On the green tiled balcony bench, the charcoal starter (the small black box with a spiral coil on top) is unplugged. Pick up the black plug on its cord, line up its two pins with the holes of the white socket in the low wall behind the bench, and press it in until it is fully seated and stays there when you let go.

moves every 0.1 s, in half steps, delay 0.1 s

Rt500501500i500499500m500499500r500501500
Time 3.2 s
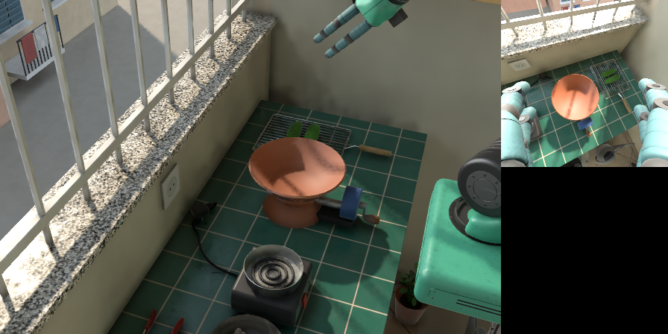C539 R548630526458574552566486574126t518426647i518574647m482574647r482426647e624568439

R488514503496500500500t500512500i500488500m500488500r500512500
R469538509490498499500
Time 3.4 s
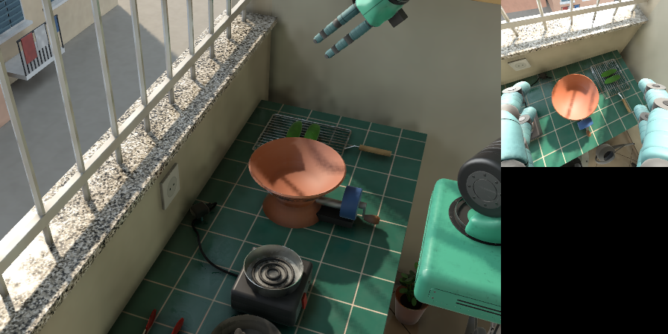C539 R548630526458575552566486574126t518427647i518573647m482573647r482427647e624568439

R445566515486496499500t500511499i500489499m500489499r500511499
R431586517482496500500t500507499i500490499m500490499r500510499
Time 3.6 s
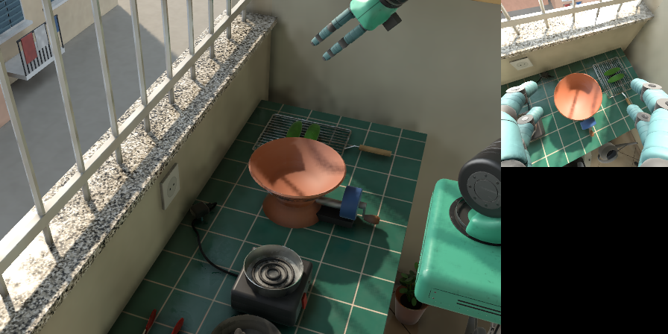C539 R544635527458577549565488575109t518437647i518563647m482563647r482437647e622568442

R425596513480496502500t500506500i500489500m500489500r500511500
R423600510480498504500t500505500i500488500m500488500r500512500
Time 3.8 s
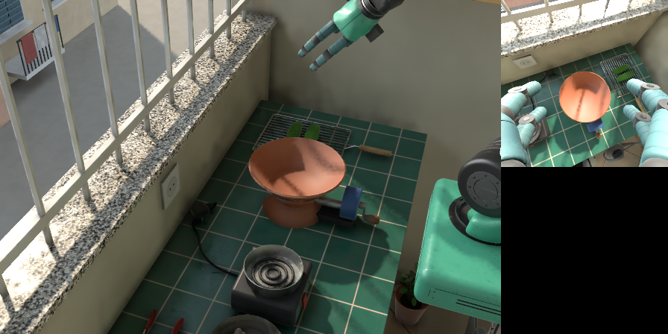C539 R537644529457580543564493576100t518441646i518557646m482557646r482443646e615567450

R420604508482498504500t500506500i500488500m500488500r500512500
R420606504484500504500t500507500i500488500m500488500r500512500
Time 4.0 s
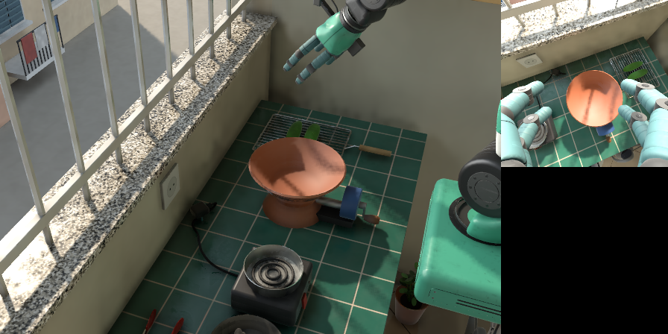C539 R529654529456582537564499577090t518444647i518550647m482550647r482450647e607567458

R422608502486502503500t500508500i500488500m500488500r500512500
R425608497488504503500t500508500i500495500m500495500r500505500
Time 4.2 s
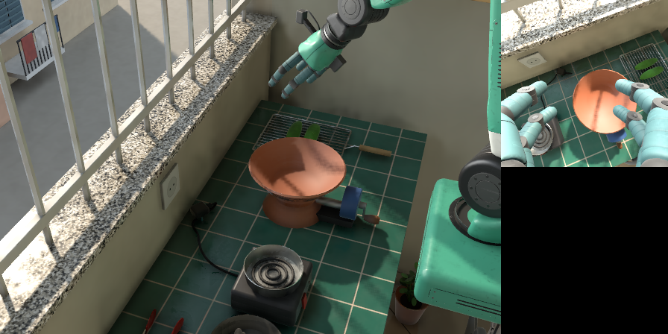C539 R523662530456583534564503577081t518448646i518545647m482545647r482455647e597569466

R425610495490504503500t500509500i500495500m500495500r500505500
R425610493492506503500t500509500
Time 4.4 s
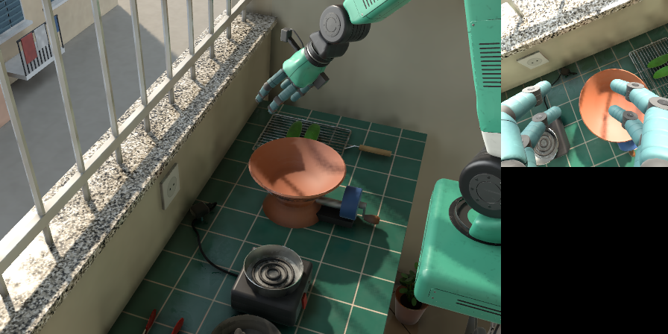C539 R514676530456584530565507575069t518454646i518539647m482539647r482461647e588572473

R427610491494508501500t500499500i500497500m500497500r500503500
R429610489498510500500t500511499i500480496m500480496r500520496
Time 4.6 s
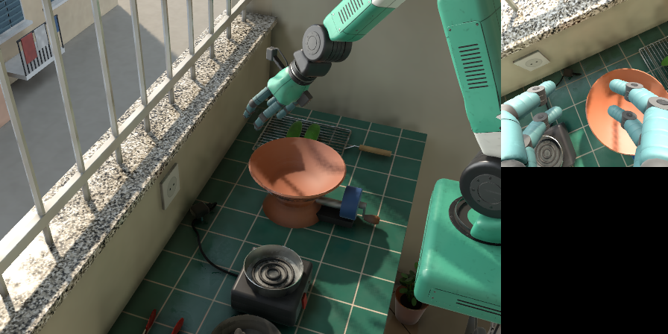C539 R506687529456585529567510574062t518459647i518538647m482538647r482462647e578576479

R430608487500512498500t500501500i500498500m500498500r500502500
R430610487502512498500t500515498i500484497m500484497r500516497
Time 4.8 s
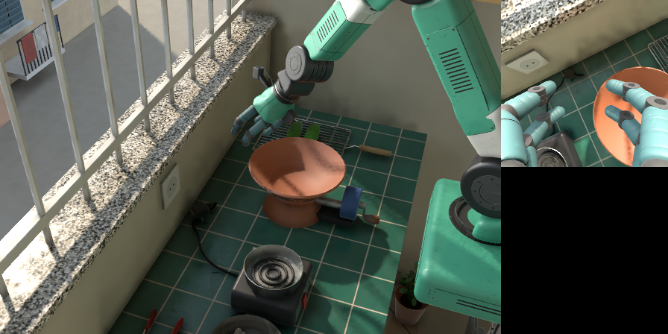C539 R500698528457585530570510571051t518462646i518529645m482529645r482471645e567583483

R430612487504514496500t500499501i500510502m500510502r500490502
R433614489506514495500
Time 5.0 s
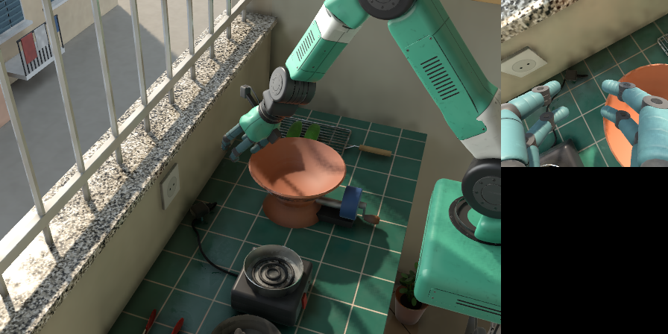C539 R493709527460586532573508568043t518467646i518526645m482526645r482474645e557590485

R437612490508514495500t500495501
R443606494508512495500
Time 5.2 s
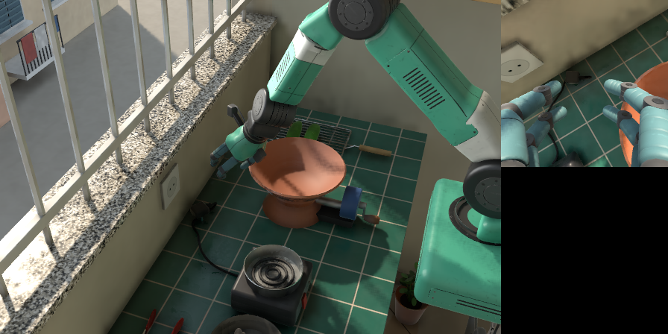C539 R487721526463586536576506565054t518464647i518534647m482534647r482466647e546600486

R449598497506512495500
R454588503506510497500
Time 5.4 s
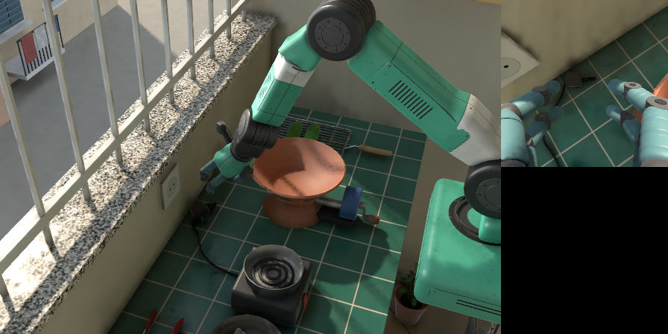C539 R481731525466586540579502562057t518463647i518536647m482536647r482464647e538609486

R460576506
R469562509502502500500
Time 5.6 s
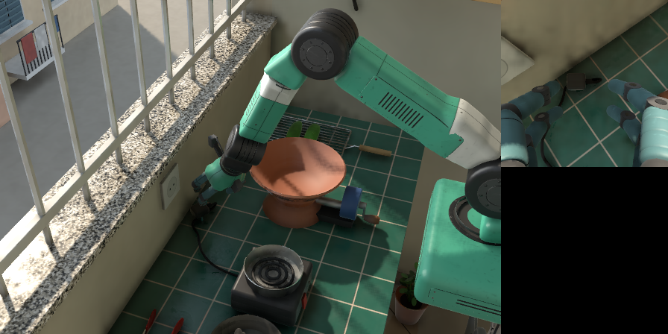C539 R477740526469585542581501559057t518463647i518537647m482537647r482463647e532619485

R479540508502502500500
R488518505
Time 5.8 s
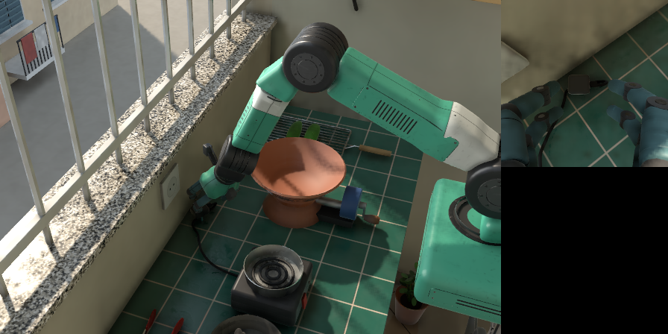C539 R474746526469585543581500558057t518463647i518537647m482537647r482463647e528625486

hold
hold
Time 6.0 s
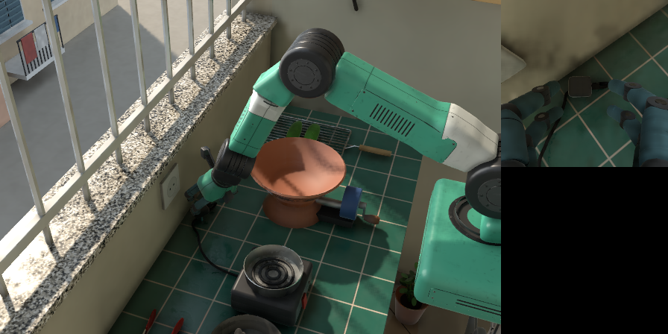C539 R473747527470585543581500558057t518463647i518537647m482537647r482463647e527628486

hold
R496512504t500501500i500499500m500499500r500501500
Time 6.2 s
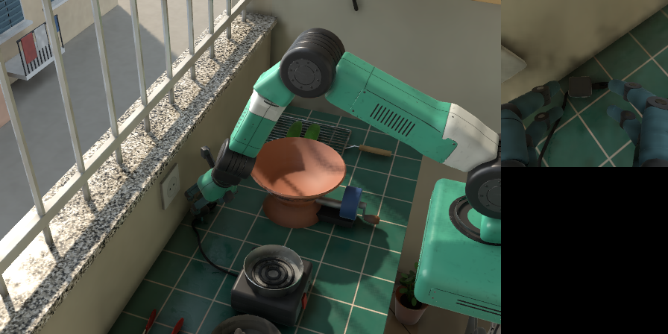C539 R473747527469585543581500558057t518463647i518537647m482537647r482463647e527628486

R491524509t500509499i500487498m500487498r500513498
R487532511t500503500i500497500m500497500r500503500
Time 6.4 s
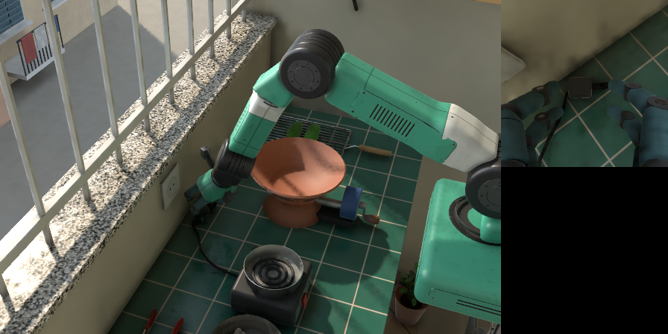C539 R473748527469585543581500558057t518463647i518537647m482537647r482463647e527629486

R487530511t500512497i500483496m500483496r500517496
R487528509t500498500i500504500m500504500r500496500
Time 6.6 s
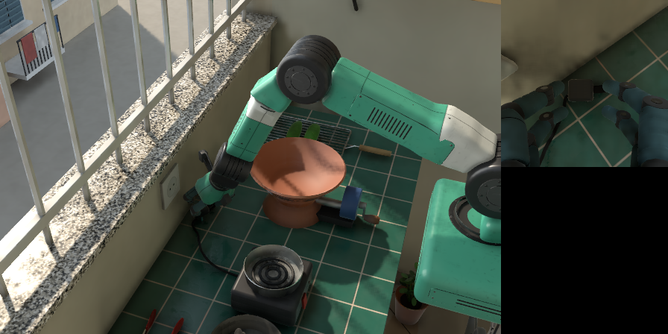C539 R471752529469585543581500558045t518469646i518530646m482530646r482470646e526632487

R489526509
R489520509
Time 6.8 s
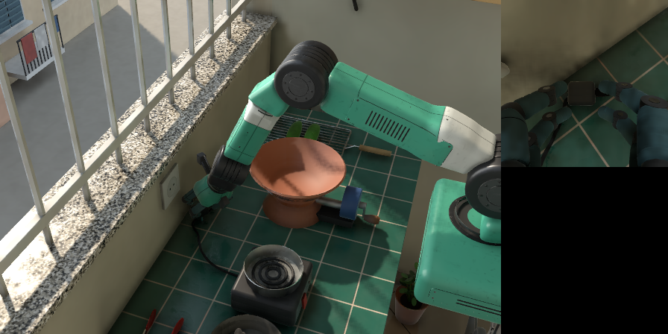C539 R470754529469585543581500558040t518471645i518527645m482527645r482473645e525635488

R493516507i500504501m500504501r500495501
R494510505
